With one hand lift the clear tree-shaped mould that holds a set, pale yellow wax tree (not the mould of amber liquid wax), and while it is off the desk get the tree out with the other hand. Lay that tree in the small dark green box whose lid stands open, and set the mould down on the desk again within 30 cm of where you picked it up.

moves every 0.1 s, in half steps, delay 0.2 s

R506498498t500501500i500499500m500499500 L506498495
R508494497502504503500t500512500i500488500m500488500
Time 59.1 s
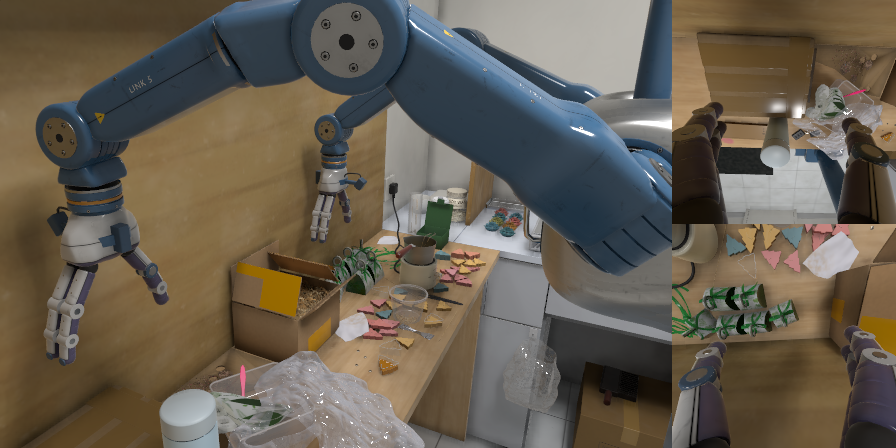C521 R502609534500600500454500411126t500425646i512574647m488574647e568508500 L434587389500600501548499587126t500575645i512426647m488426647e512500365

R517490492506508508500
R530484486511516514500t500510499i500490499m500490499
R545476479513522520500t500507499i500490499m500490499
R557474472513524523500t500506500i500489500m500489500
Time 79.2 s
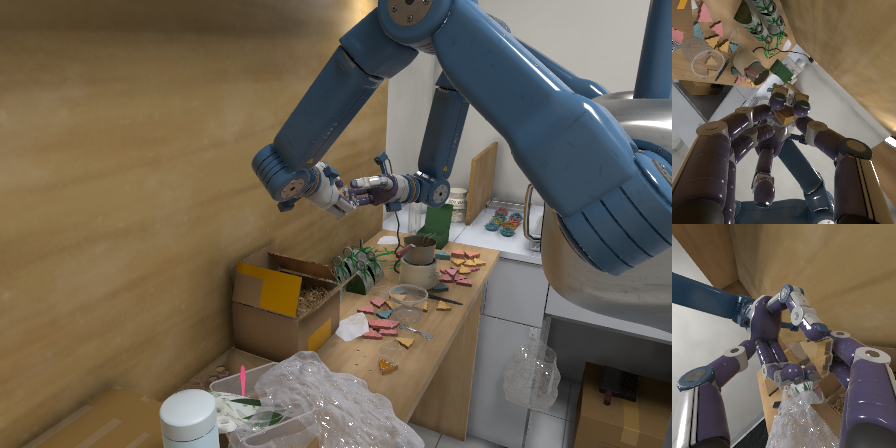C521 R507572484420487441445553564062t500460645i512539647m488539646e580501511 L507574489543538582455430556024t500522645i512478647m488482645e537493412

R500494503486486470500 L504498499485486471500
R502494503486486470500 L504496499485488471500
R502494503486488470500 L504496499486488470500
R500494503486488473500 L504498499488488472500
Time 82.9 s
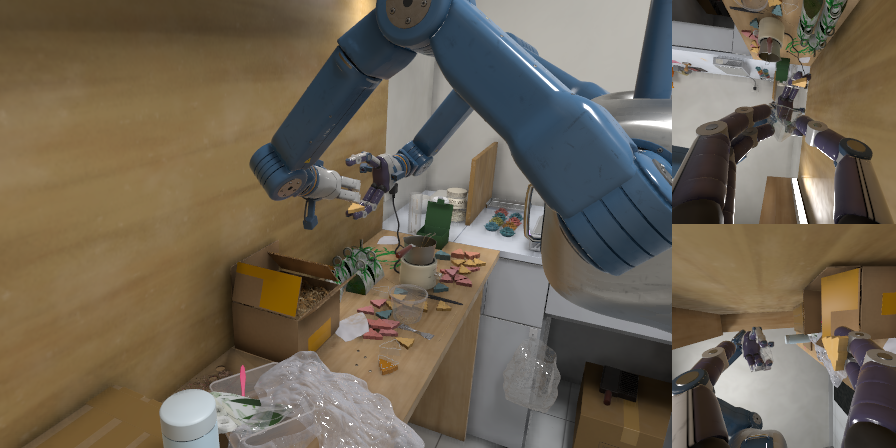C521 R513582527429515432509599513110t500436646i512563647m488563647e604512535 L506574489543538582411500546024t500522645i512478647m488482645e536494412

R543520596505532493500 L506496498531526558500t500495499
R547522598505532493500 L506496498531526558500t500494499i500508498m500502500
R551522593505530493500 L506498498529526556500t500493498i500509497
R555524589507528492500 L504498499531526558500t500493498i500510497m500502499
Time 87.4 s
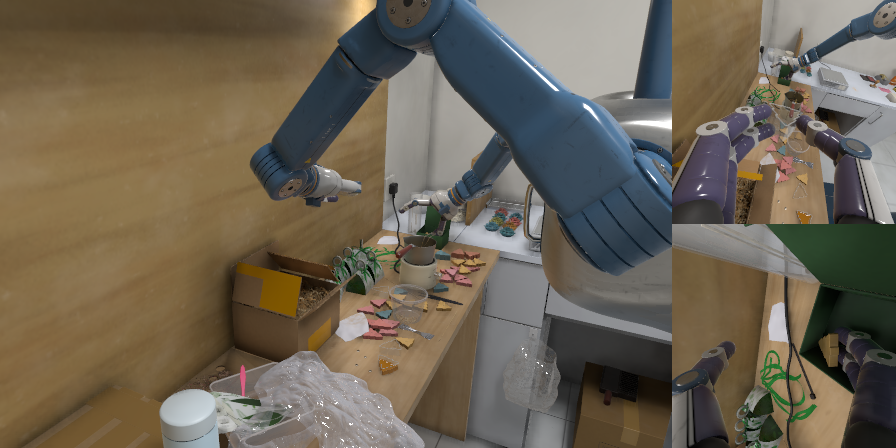C521 R567641626438571532573568490110t500436646i512563647m488563647e622545547 L506574489543538582590483461024t500522646i512478647m488483646e536494412

R513496494498504491500
R519498492497504487500
R522496493496504485500
R523492494496504485500
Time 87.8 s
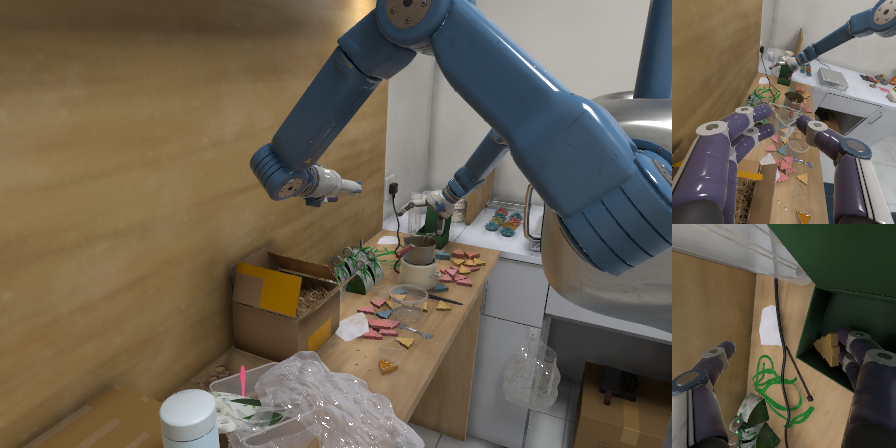C521 R568641627444576532577563487110t500436646i512563647m488563647e621544546 L506574489543538582590483461024t500522646i512478647m488483646e536494412

R523484494496506485500
R522474495497506487500
R521464494498504491500
R519458492
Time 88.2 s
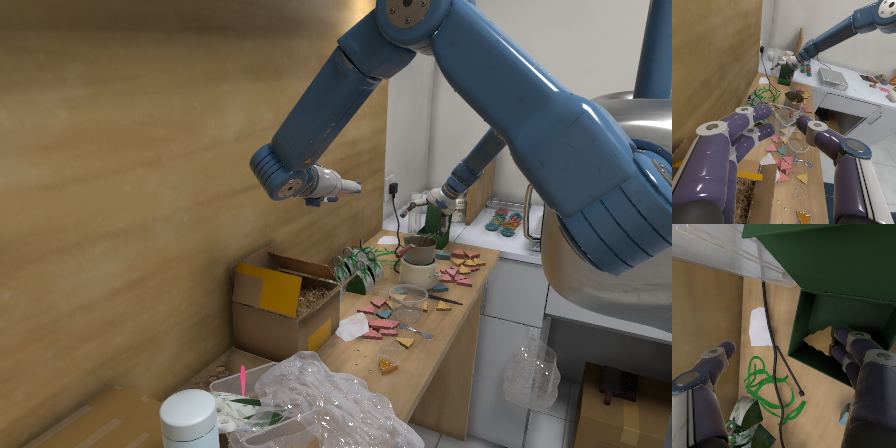C521 R571640626453582531582554482110t500436646i512563647m488563647e622540547 L506574489543538582590483461024t500522646i512478647m488483646e536494412

R518450493
R516450495
R515466496
R512484493499500498500
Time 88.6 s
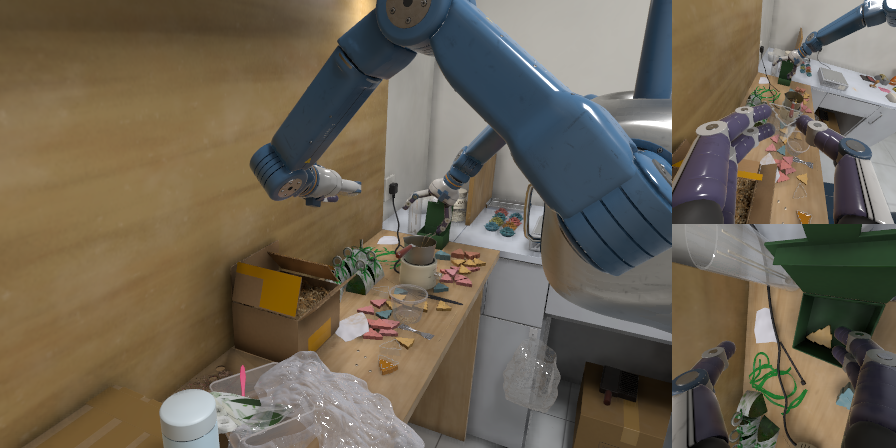C521 R573632626455584531583552481110t500436646i512563647m488563647e628534547 L506574489543538582590483461024t500522646i512478647m488483646e536494412

hold
hold
R510484490503494498500t500506500i500495500m500494500
R509476485506488495500t500512500i500489500m500488500
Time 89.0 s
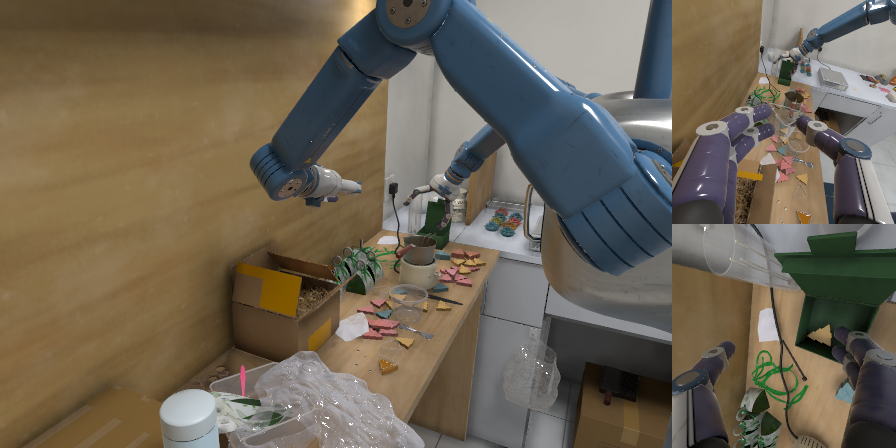C521 R573630626455584531583552481110t500436646i512563647m488563647e630532546 L506574489543538582590483461024t500522646i512478647m488483646e536494412

R505466481509480493500i500489500m500488500
R493456472513470490500t500508500i500489500m500488500
R464446455515458490500t500504500i500489500m500488500
R435438437517446492500t500504500i500489500m500488500
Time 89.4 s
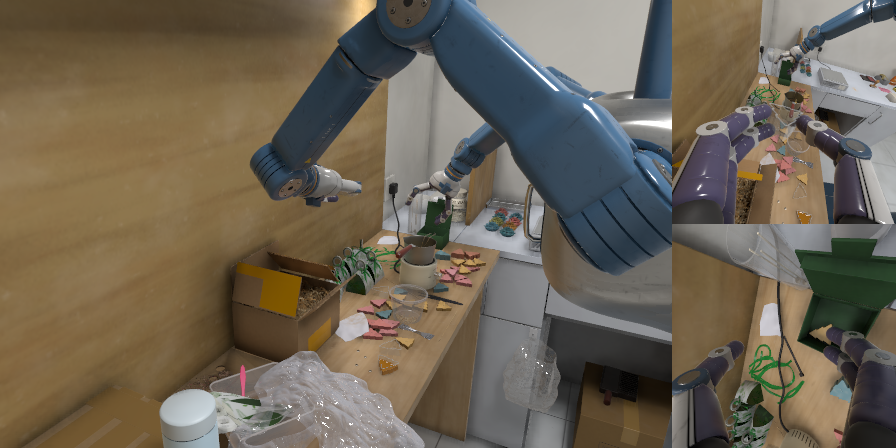C521 R572626624454584530587549494088t500447646i512553647m488552647e633530546 L506574489543538582590483461024t500522646i512478647m488483646e536494412

R423434426516442495500t500506500i500489500m500488500
R423436423515442496500t500508500i500495500m500495500
R428436419516440498500t500509500i500495500m500495500
R431436414517440496500t500509500i500496500
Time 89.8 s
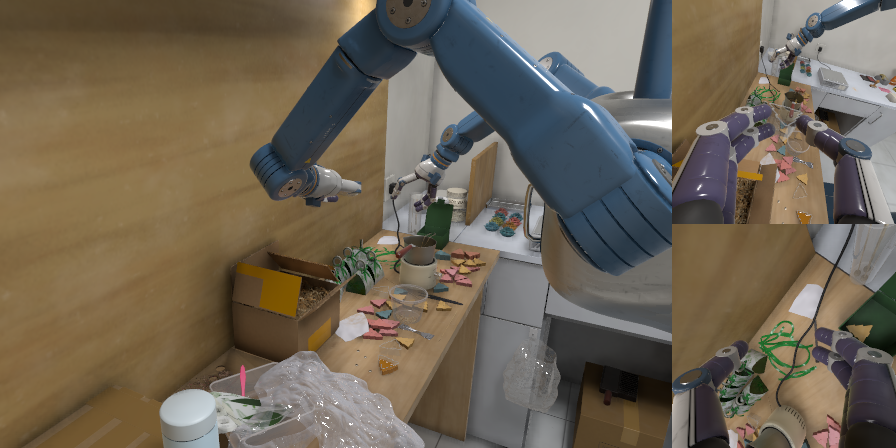C521 R556615612448583521583543535070t500452646i512540647m488538647e633522544 L506574489543538582590483461024t500522646i512478647m488483646e536494412

R439438411519440498500t500499500i500497500
R445442408517440499500t500502499i500494499m500495499
R451442406517440499500t500502500i500499500m500499500
R455444405518442501500t500507500i500497500m500497500
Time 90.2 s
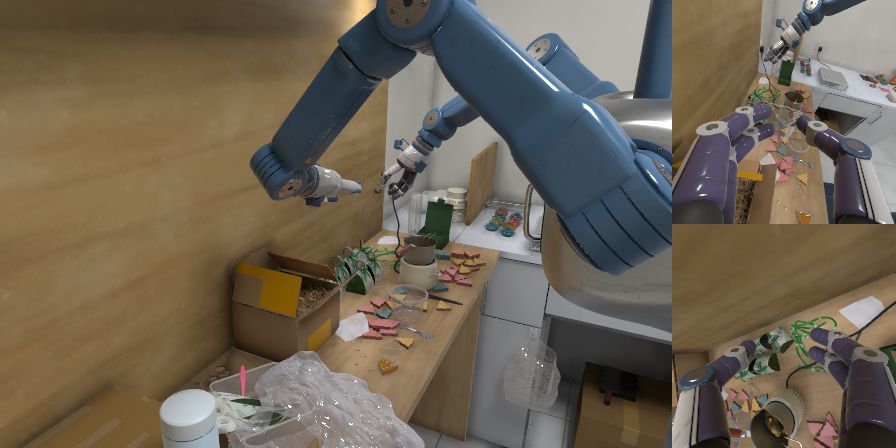C521 R538602594444582508559533574060t500459646i512536647m488535647e627513541 L506574489543538582590483461024t500522646i512478647m488483646e536494412

R461446406518440501500t500501500i500500501m500501500
R466448407518440501500t500502500i500501500m500502500
R472450404520440502500i500501500
R476452406519440505500
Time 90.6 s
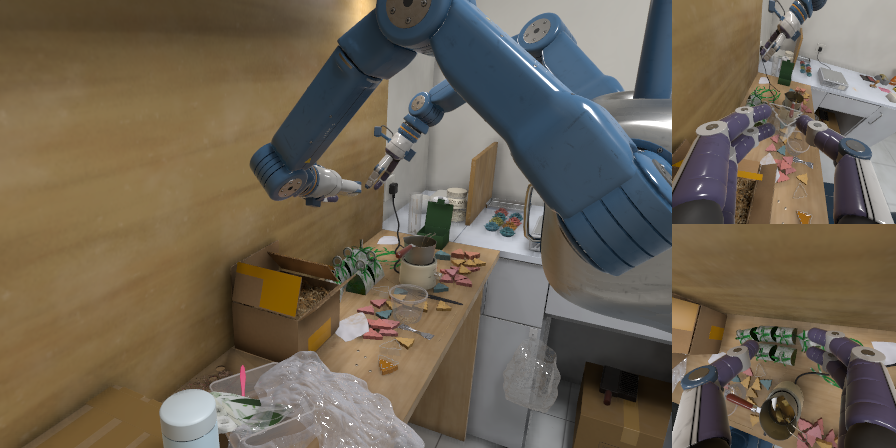C521 R527591574444582495520520596053t500463646i512534647m488533646e622503535 L506574489543538582590483461024t500522646i512478647m488483646e536494412

R481454413521442507500
R484456413522440505500
R489460419522442505500
R490462421523442507500
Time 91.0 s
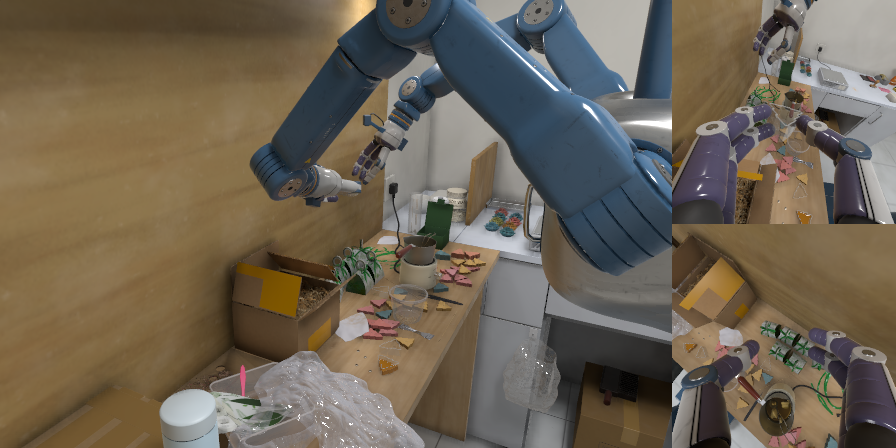C521 R520581555446583484475503597054t500464646i512535647m488535646e618493527 L506574489543538582590483461024t500522646i512478647m488483646e536494412

R493464424523442507500
R494464425525442508500
R495468430523442510500
R496470434523442510500
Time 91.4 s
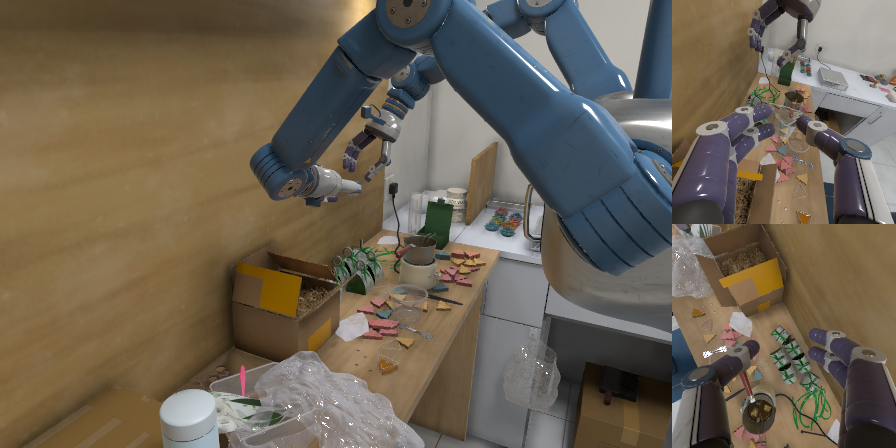C521 R517574538451584477437484576054t500464646i512535647m488535646e613484518 L506574489543538582590483461024t500522646i512478647m488483646e536494412

R497474438524444511500
R497474441527444512500
R496476444527444512500
R495478445526444510500
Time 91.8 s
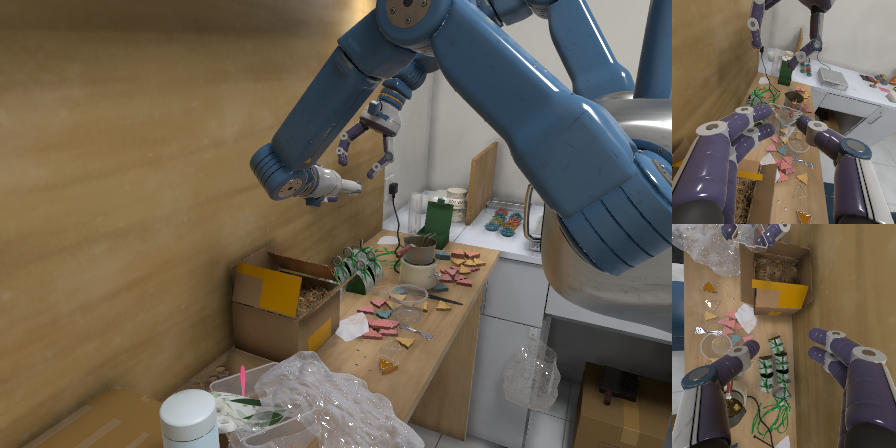C521 R515568523456586474414467538054t500464646i512535647m488535646e610478507 L506574489543538582590483461024t500522646i512478647m488483646e536494412

R494480448526444513500
R494482451526444513500
R494482451526442513500
R496486450527442512500
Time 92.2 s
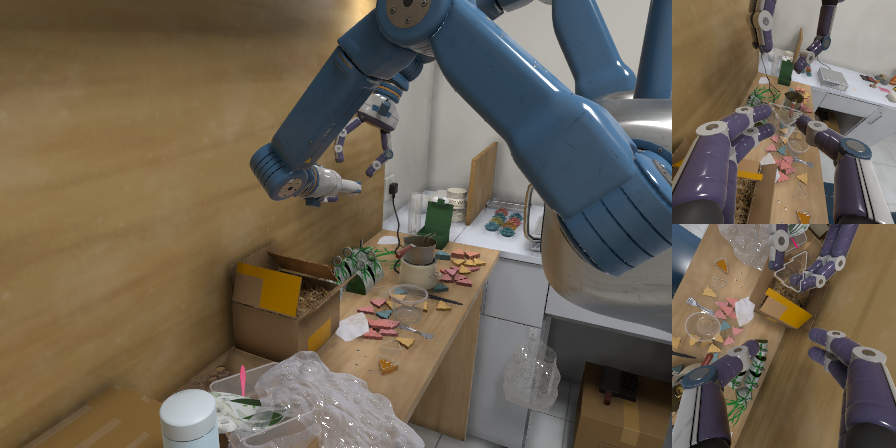C521 R513564512460588474410456492054t500464646i512535647m488535646e606473494 L506574489543538582590483461024t500522646i512478647m488483646e536494412

R497488451527442512500
R498490453524444511500
R499492454523448513500
R499494460520452509500
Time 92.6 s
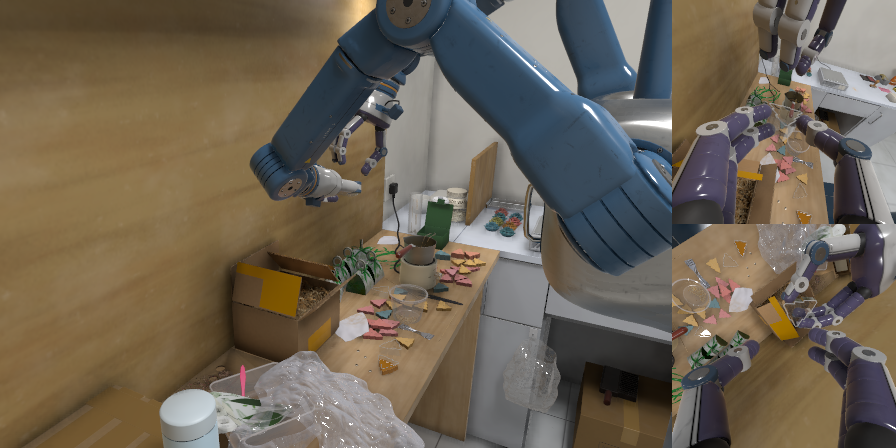C521 R512562502463590476427456447054t500464646i512535647m488535646e602471481 L506574489543538582590483461024t500522646i512478647m488483646e536494412

R501494469516462508500
R501500476512472506500
R499512483505484503500
R493526488
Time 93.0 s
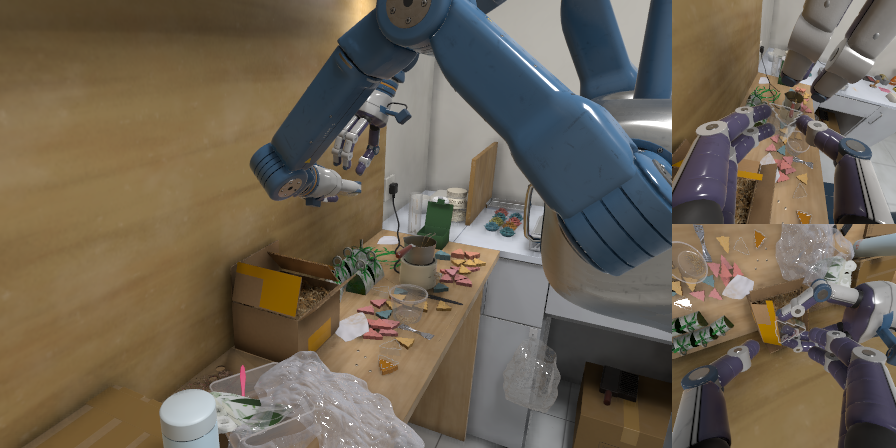C521 R511561495465591478451462421054t500464646i512535647m488535646e600470470 L506574489543538582590483461024t500522646i512478647m488483646e536494412

R490532490
R491530489
R494524489
R497518490
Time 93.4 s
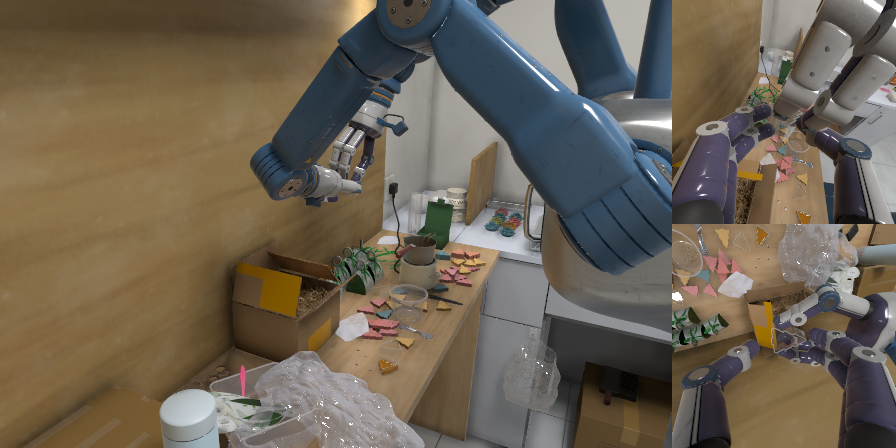C521 R509567492465591478455463419054t500464646i512535647m488535646e596472468 L506574489543538582590483461024t500522646i512478647m488483646e536494412

R499510493
R501506494
hold
R502500496
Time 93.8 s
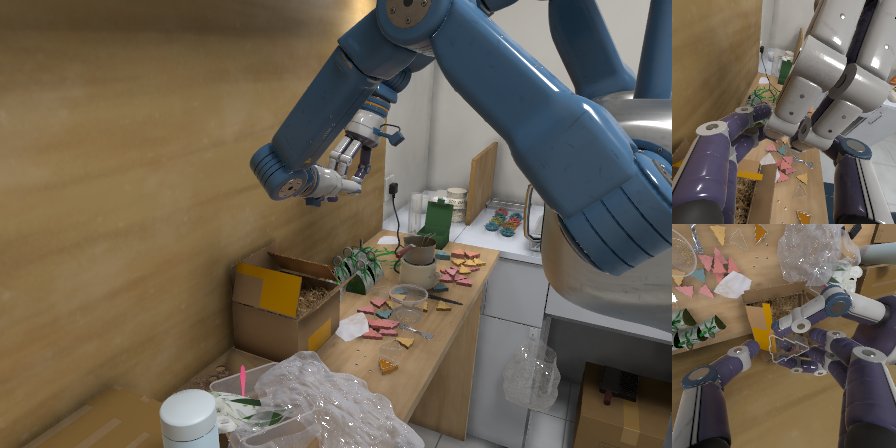C521 R507571491465591478455463419054t500464646i512535647m488535646e592474467 L506574489543538582590483461024t500522646i512478647m488483646e536494412

hold
hold
hold
hold
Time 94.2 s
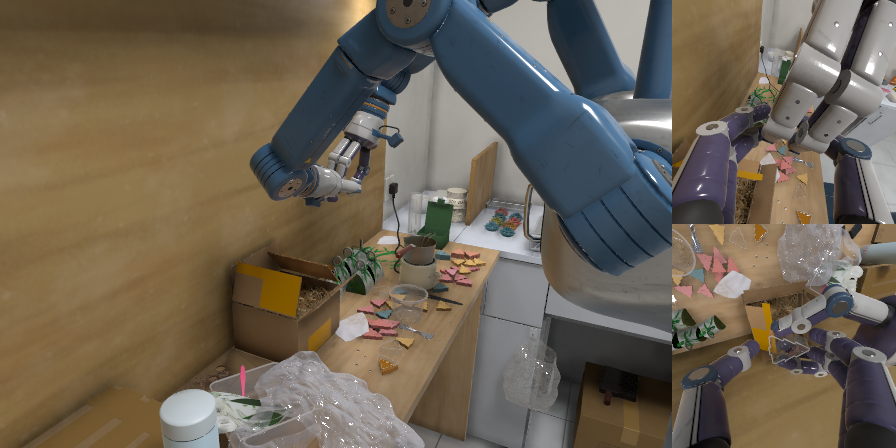C521 R507571491465591477455463419054t500464646i512535647m488535646e592474467 L506574489543538582590483461024t500522646i512478647m488483646e536494412

Rt500512500i500488500m500488500
R502496496
Rt500511500i500489500m500488500
R503498498t500504499i500497499m500498500
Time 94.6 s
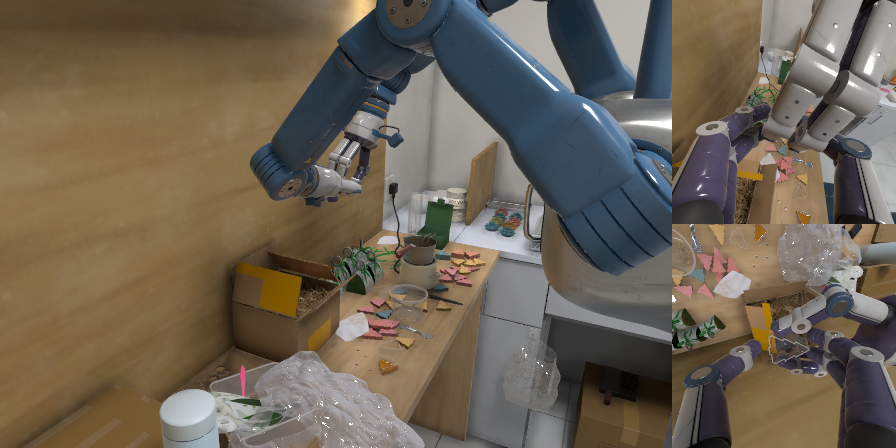C521 R507571491465591477455463419043t500469646i512530647m488530646e592474467 L506574489543538582590483461024t500522646i512478647m488483646e536494412

Rt500506498i500496498m500497499
Rt500508497i500494498m500495498
Rt500506499i500495499
Rt500505499m500495499
hold
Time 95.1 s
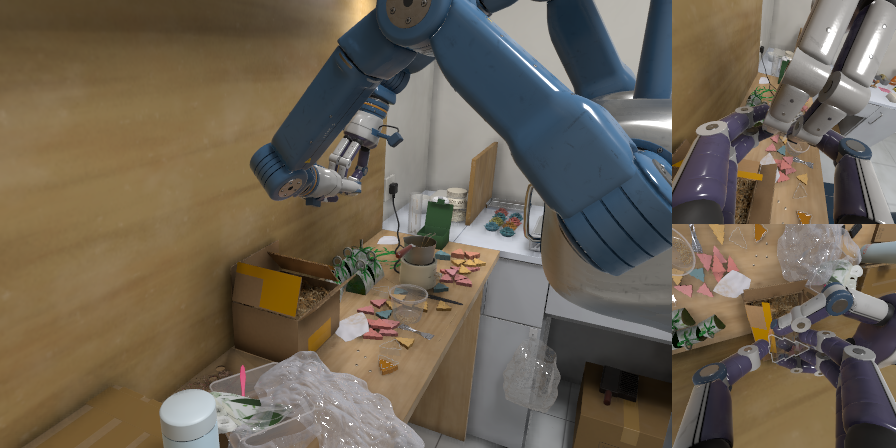C521 R507571492465591477455463419030t500476645i512524646m488524646e592474468 L506574489543538582590483461024t500522646i512478647m488483646e536494412

Rm500496499
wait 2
Lt500498500i500503499
Lt500501500i500501500
Lt500502500i500498500m500498500
Lt500504500i500496500m500495500
Lt500510500i500489500m500487501
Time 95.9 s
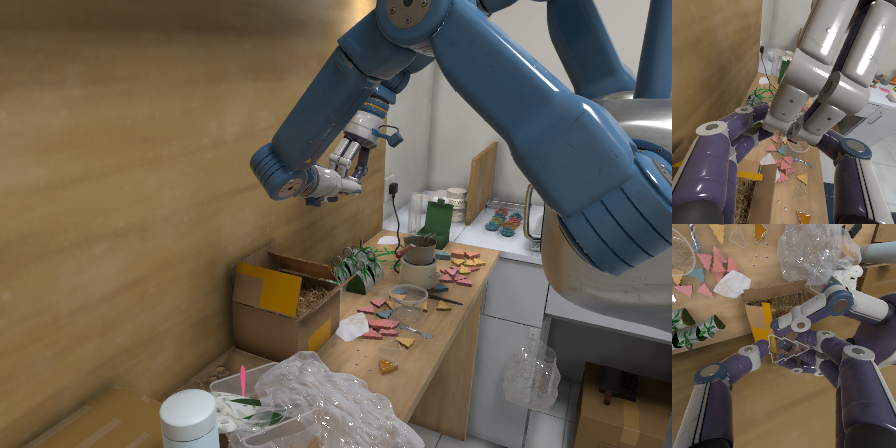C521 R507571492465591477455463419030t500476645i512524646m488524646e592474468 L506574489543538582590483461025t500522646i512478647m488483646e536494412

Lt500513500i500486500m500483501
Li500490500m500486500
hold
hold
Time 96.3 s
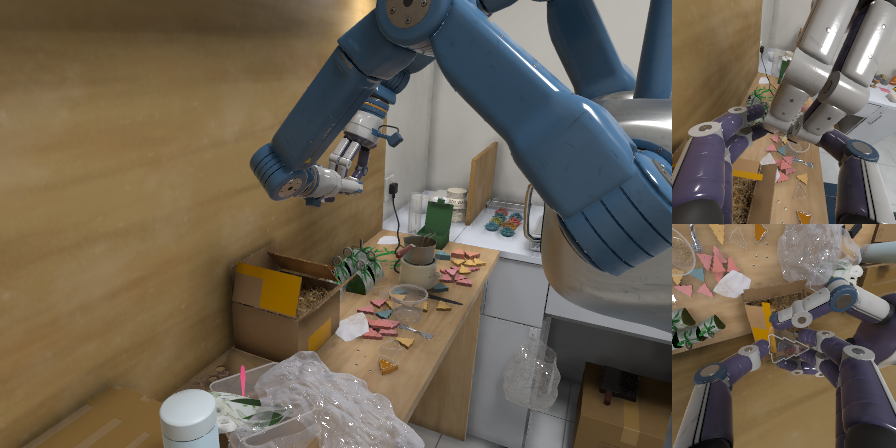C521 R507571492465591477455463419030t500476645i512524646m488524646e592474468 L506574489543538582590483461044t500532646i512469647m488472647e536494412

hold
hold
hold
hold
hold
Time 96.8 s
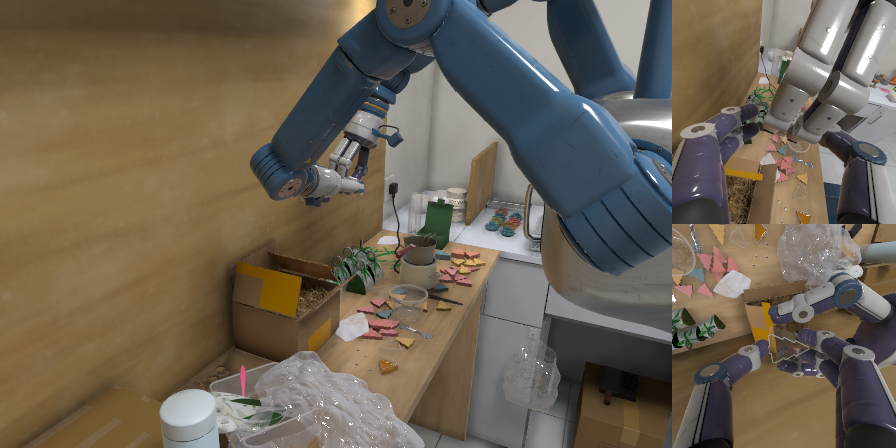C521 R507571492465591477455463419030t500476645i512524646m488524646e592474468 L506574489543538582590483461056t500537646i512464647m488464646e536494412

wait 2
L502494493
L496490483
R506504501502502499500 L489484467
R513516510503508495500 L481478454
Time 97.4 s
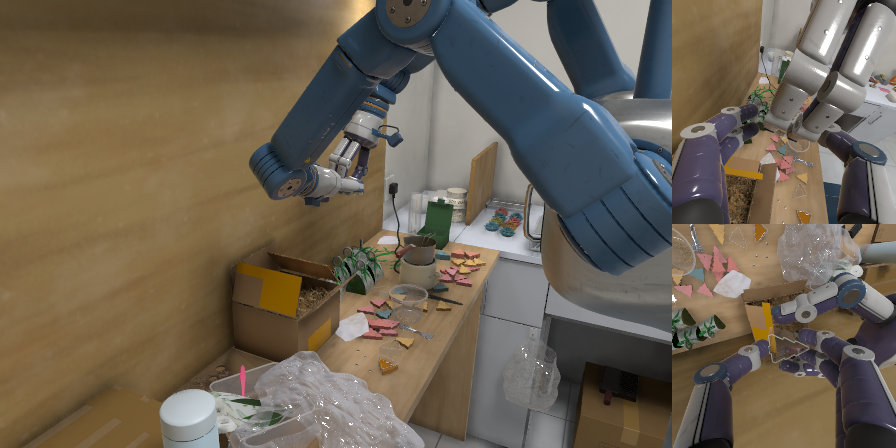C521 R507571492465591477455463419030t500476645i512524646m488524646e592474468 L505574489543538582590483461056t500537646i512464647m488464646e536493412

R520530522508514491500 L478474446
R527544534510518487500 L476472445
R535556544513524484500 L479476451
R540564553518528483500t500506498i500495499m500495499 L484482464
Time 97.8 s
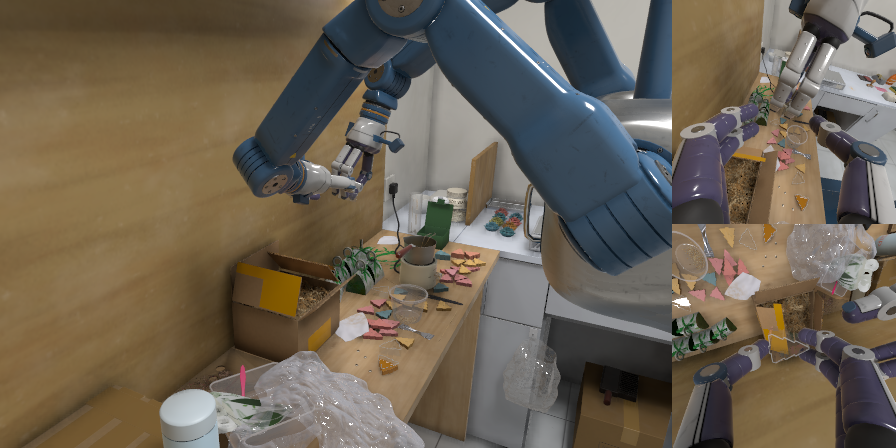C521 R510576496468593484447468421030t500476645i512524646m488524646e591474469 L500569479543537582590483461056t500537646i512464647m488464646e532490403

R543572558520530487500t500507498i500494499m500494499 L493488478
R543574558523530490500 L500494490
R542578559523530497500t500508498i500493499m500493499
R532576553525528508500
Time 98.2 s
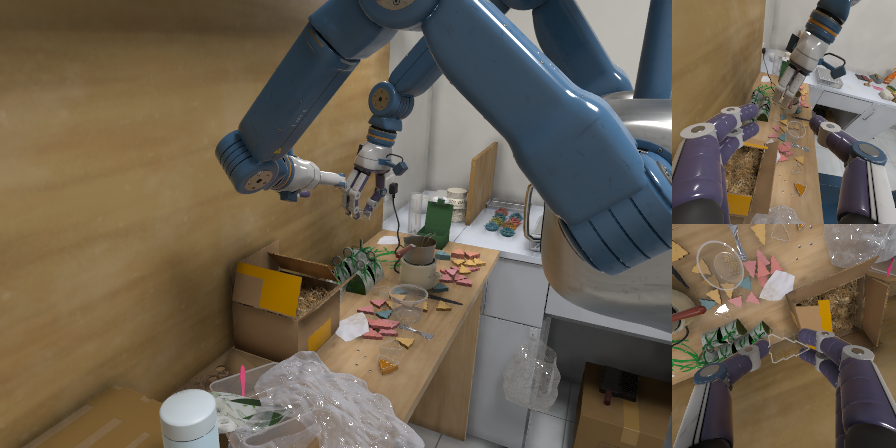C521 R518591508477597500429484431030t500476645i512523646m488524646e588477475 L496566472543537582590483461056t500537646i512464647m488464646e529488394

R519562536523520520500m500493498
R504540517524510527500
R508532501518502529500
R532540479508500519500
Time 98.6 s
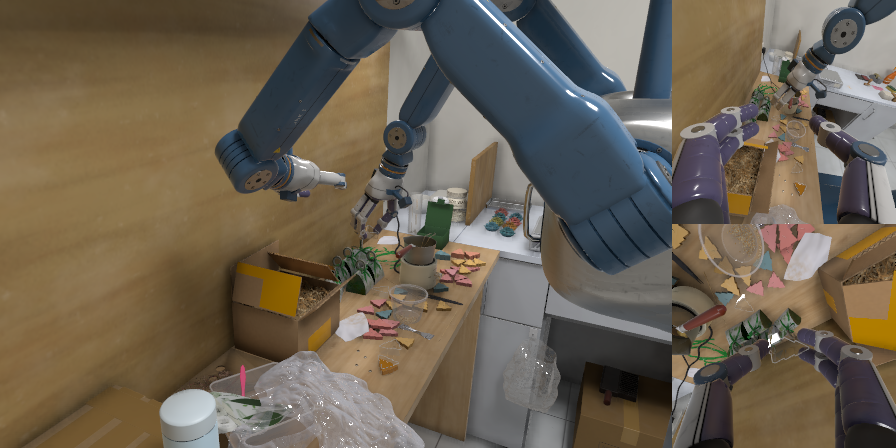C521 R523606520471593520420488442029t500476645i512523647m488523646e583482481 L496566472543538582590482461056t500537646i512464647m488464646e529488394

R561548461498500504500
R578548456493500488500
R585546453488500479500
R589542452486500476500
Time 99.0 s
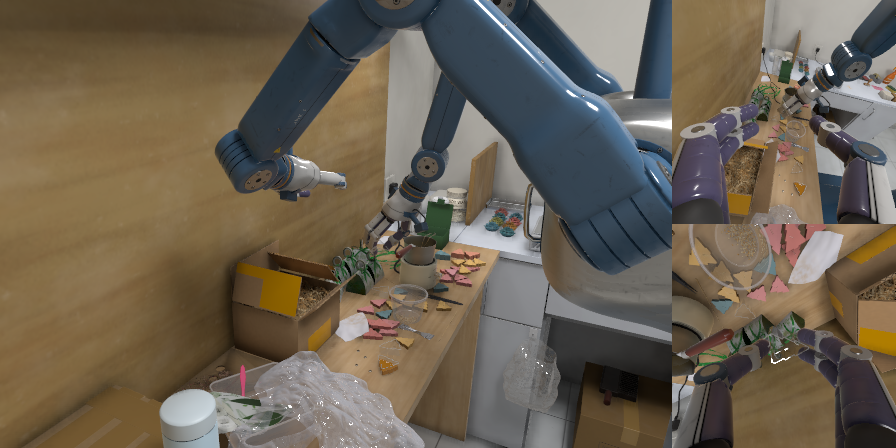C521 R531615516463590524421483442029t500476645i512522647m488523646e579485483 L497566472543538582590482461056t500537646i512464647m488464646e529488394

R592540452487500474500
R593538454486502473500
R585548455486500473500
R569566458487498474500
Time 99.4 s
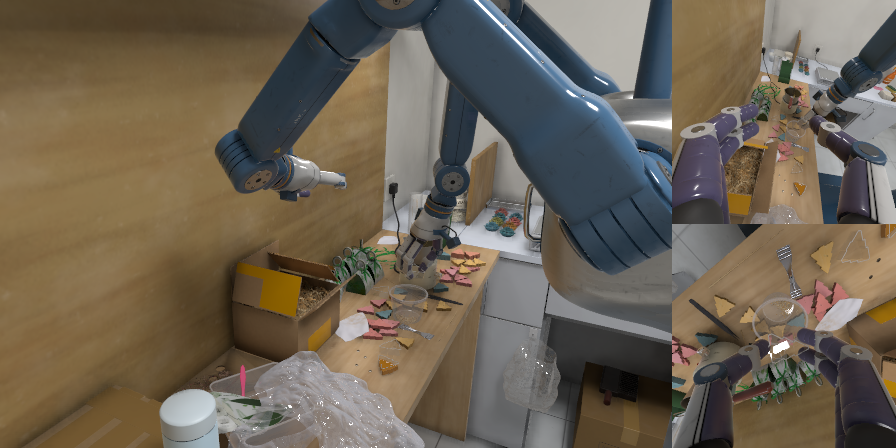C521 R550625506480597515418492443029t500476645i512522647m488523646e576488480 L497566472543538582590482461056t500537646i512464647m488464646e529488394

R540568470493498485500
R514554492500500497500
R502544503505500503500
R498542504508500507500
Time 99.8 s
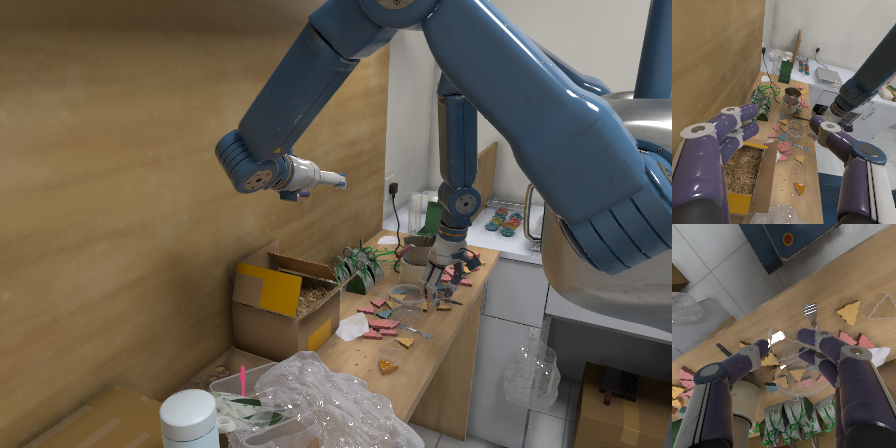C521 R562637499494599509418500443029t500476645i512522647m488523646e567497478 L496566472543538582590482461056t500537646i512464647m488464646e529488394

R497542502508500504500
R498536501
R497528500
R500520500501500502500
